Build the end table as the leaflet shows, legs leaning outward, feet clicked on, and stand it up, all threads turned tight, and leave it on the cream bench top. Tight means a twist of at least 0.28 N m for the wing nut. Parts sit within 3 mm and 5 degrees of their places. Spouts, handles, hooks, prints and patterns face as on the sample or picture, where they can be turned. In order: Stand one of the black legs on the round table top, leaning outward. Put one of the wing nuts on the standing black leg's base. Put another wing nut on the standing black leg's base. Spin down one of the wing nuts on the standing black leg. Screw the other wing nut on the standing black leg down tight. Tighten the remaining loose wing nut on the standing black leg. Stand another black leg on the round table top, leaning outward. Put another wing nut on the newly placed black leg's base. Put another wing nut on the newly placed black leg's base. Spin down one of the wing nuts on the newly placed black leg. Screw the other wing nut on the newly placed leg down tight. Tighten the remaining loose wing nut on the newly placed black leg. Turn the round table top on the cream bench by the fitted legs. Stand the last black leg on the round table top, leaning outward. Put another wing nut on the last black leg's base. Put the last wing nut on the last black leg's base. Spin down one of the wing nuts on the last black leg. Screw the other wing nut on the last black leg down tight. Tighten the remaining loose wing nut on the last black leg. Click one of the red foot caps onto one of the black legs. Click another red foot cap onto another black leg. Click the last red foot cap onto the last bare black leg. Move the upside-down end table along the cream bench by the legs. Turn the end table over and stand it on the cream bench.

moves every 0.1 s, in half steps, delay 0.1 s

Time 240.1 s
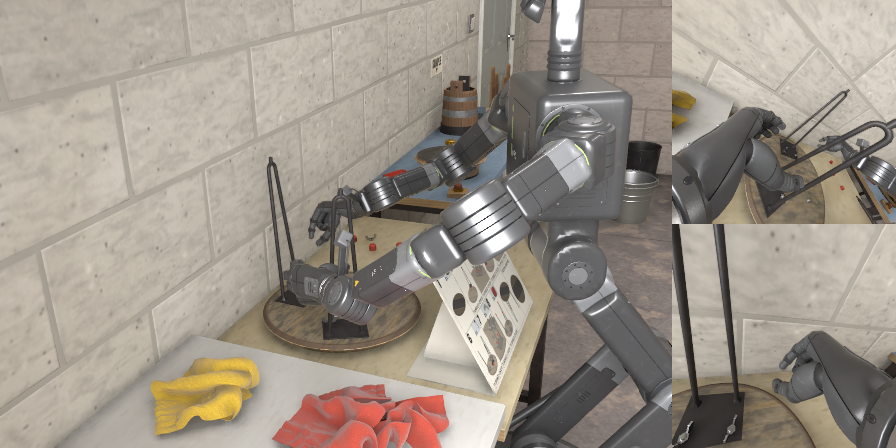C522 R479670655449586493443473578008t515530624i516563625m506544574r490541566l479539559e574637695 L485645558522523595598497479080t515501624i521406625m504406626r487405622l473405607e547589470

L464464512500482506500
L458454512498478507500
L453446509498476507500
L450434506497474505500
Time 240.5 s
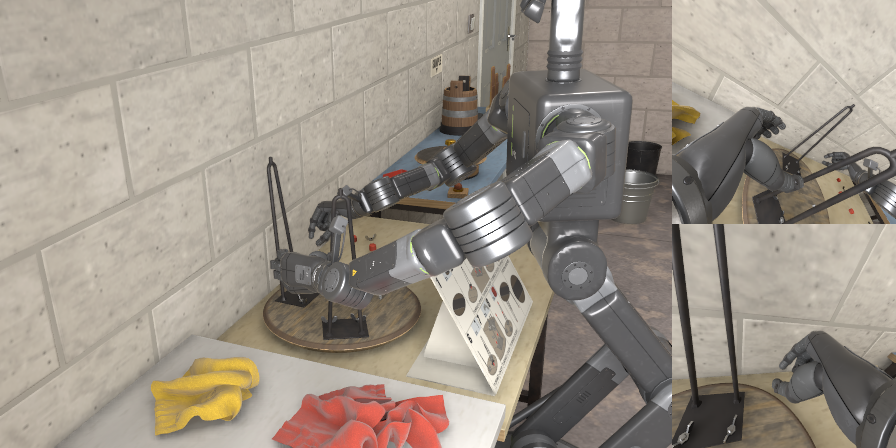C522 R479670655449586493443473578008t515530624i516563625m506544574r490541566l479539559e574637695 L475636561506525597600501494080t515501624i521406625m504406626r487405622l473405607e549590469

L451430501497474503500
L457424495494474500500
L467420493491476498500
L478414487490480494500
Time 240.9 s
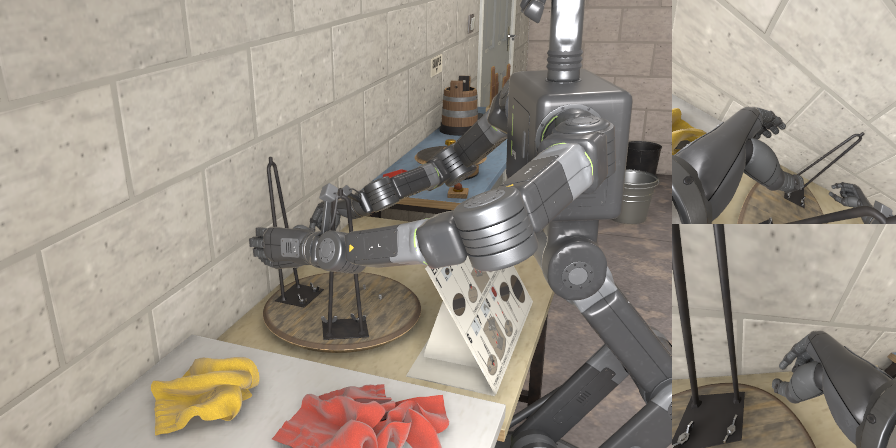C522 R479670655449586493443473578008t515530624i516563625m506544574r490541566l479539559e574637695 L466622560490529595599500510080t515501624i521406625m504406626r487405622l473405607e552592466

L491414484490486492500e521510486
L506414484489492491500e523510485
L522418483487498491500e525514485
L537420484485504492500e523506485
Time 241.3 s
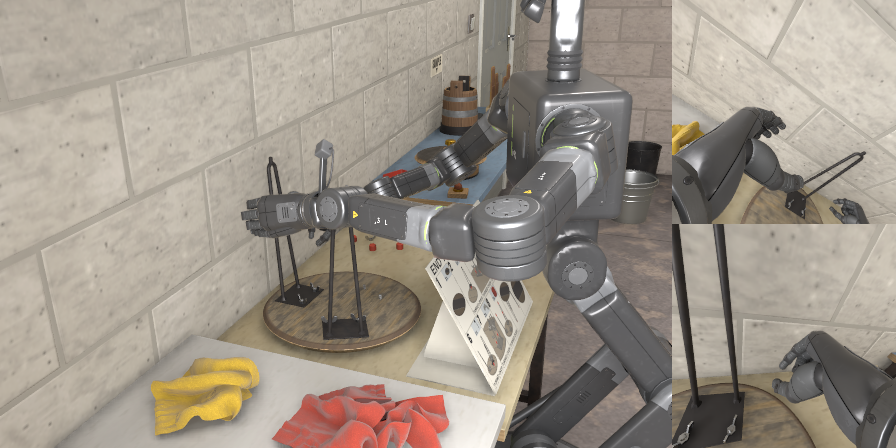C522 R479670655449586493443473578008t515530624i516563625m506544574r490541566l479539559e574637695 L467609557487536592599496515080t515501624i521406625m504406626r487405622l473405607e556593464

L549424482485508492500e523502485
L560430484483514492500e523502485
L564438484484516494500e520500488
L566444484484518496500e520502488
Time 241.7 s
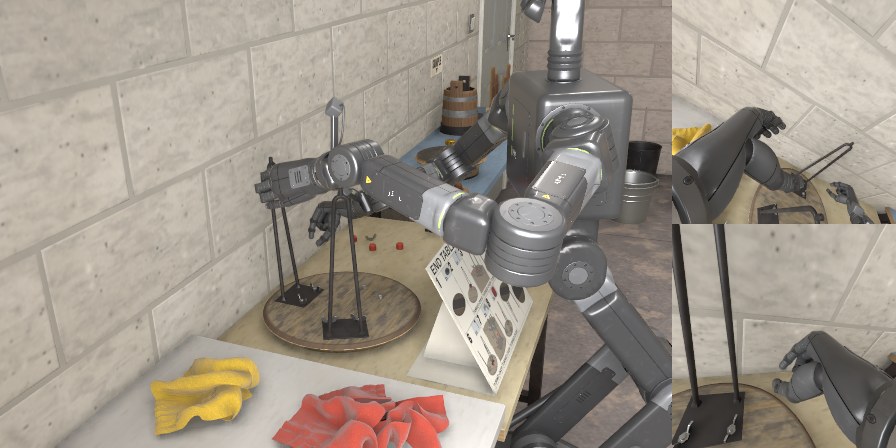C522 R479670655449586493443473578008t515530624i516563625m506544574r490541566l479539559e574637695 L479595553497547588599492507080t515501624i521406625m504406626r487405622l473405607e560593461

L565454486485518498500e516502491
L560462486485518500500e514500492
L551470490487516499500e512500492
L541478491491512498500e507500496
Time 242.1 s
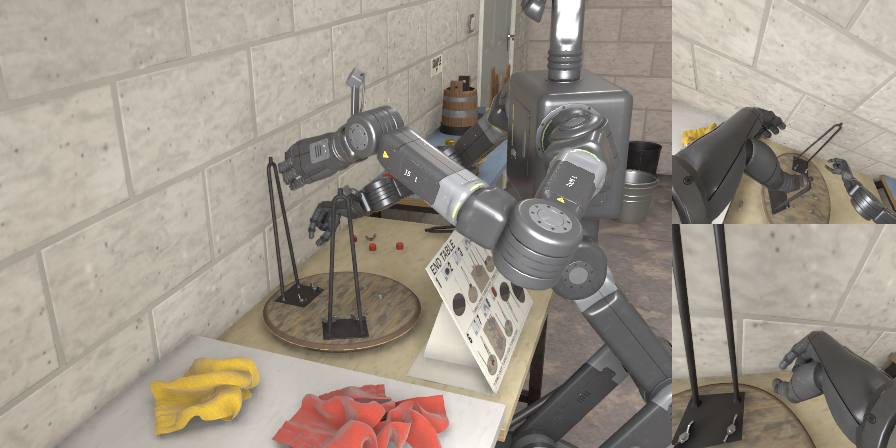C522 R479670655449586493443473578008t515530624i516563625m506544574r490541566l479539559e574637695 L490588550507555583600492497080t515501624i521406625m504406626r487405622l473405607e563594459

L528484495494508500500e507500496
L514492496
hold
L502498501500502500500
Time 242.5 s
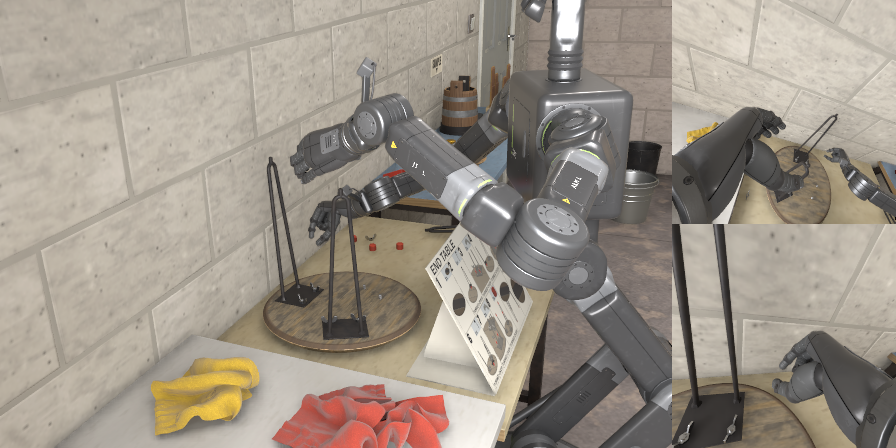C522 R479670655449586493443472578008t515530624i516563625m506544574r490541566l479539559e574637695 L493587549509557582600491495080t515501624i521406625m504406626r487405622l473405607e564593459

hold
hold
hold
Rt499496501i500506502m500500504r500499501
Rt499483502i500518502m499502519r500496511l500499504
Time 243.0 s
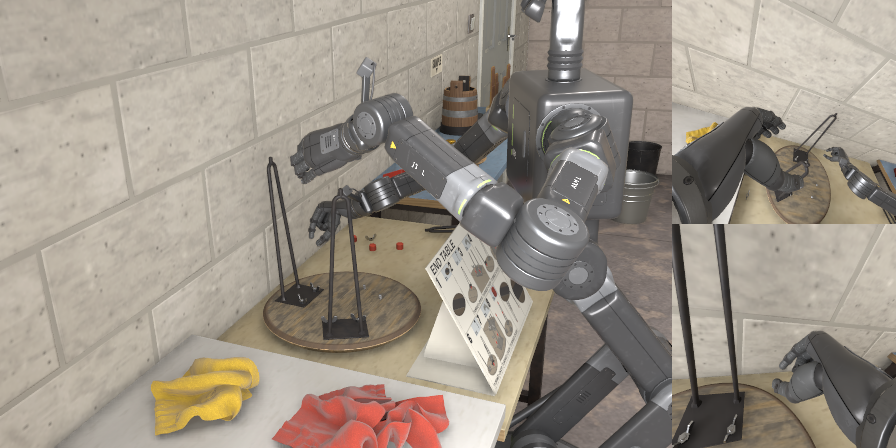C522 R479670655449586493443473578010t515530625i515565626m506544575r490540567l479539559e574637695 L493587549509557582599491494080t515501624i521406625m504406626r487405622l473405607e564593459

Rt500468501i502531501m497523541r498511540l501501526
Rt500465498i505534498m496555544r497543552l497523546
Rt501475496i505523496m499552527r497568537l491557538
Rm501537507l492557516
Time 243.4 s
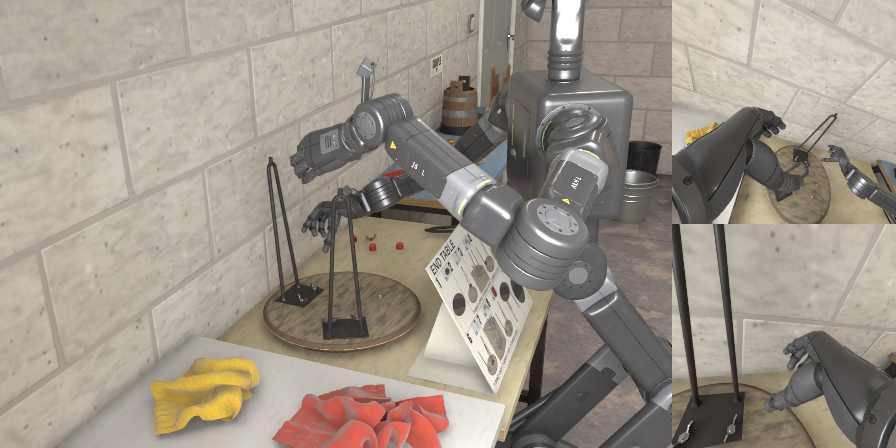C522 R479670655449586493443473578089t515493624i520602625m503590626r487580622l475564607e574637695 L493587549509557582599491494080t515501624i521406625m504406626r487405622l473405607e564593459

Rm501516500r501522500l496536497
Rr501508499l500516494
Rl501508496
R504494499503496497500t500510502i500490502m500495500r500495500l501495502 L502492508t500495500i500505500m500505500r500504500l500501501
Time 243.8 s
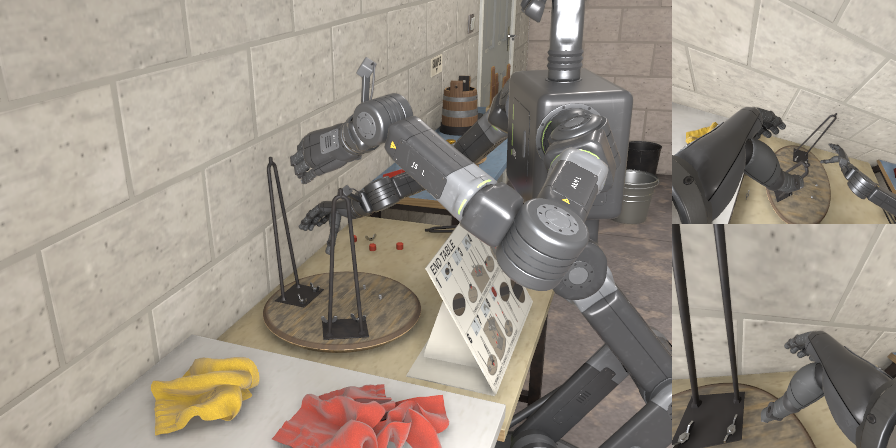C522 R479670655449586493443473578096t515488623i521605624m504606626r488606622l471603603e574637695 L493587549509557582599491494080t515501624i521406625m504406626r487405622l473405607e564593459

R513488494511486493500t500516502i500484502m500489500r500488500l501492504 L503482526t500489501i500505501m500502500l500504502
R522480490518472489500m500489500r500489500 L505494540t500497500i500501500r500501500l500499500
R529474486524462483500t500504500i500496500m500489500r500491500l500495502 L506534544i500501500m500502500r500501500l500502501
R532470481530454479500t499502500i500499500m500496500r500496500l500498501 L506578536r500501500
